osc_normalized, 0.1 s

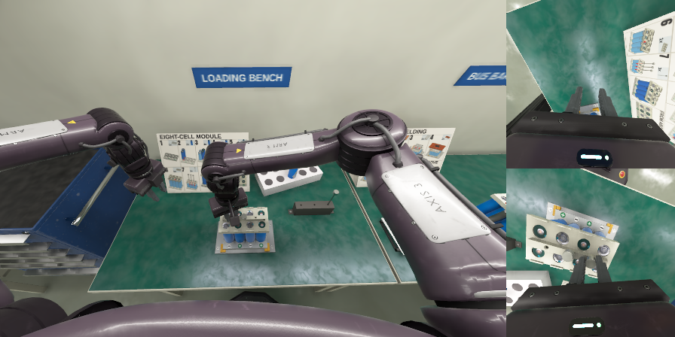R 397 96 178, 0 0 -100, -45 89 0, 19. L 447 357 226, 0 0 -100, 96 -27 0, 31. Base. Camera 134 7 738, 66 3 -75, 5 -100 0

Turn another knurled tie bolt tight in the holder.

[0.006, 0.001, 0.000, -0.011, 0.000, -0.002, 0.45, 0.000, 0.000, 0.000, 0.000, 0.000, 0.000, 0.44, 0.000, 0.000, 0.000]
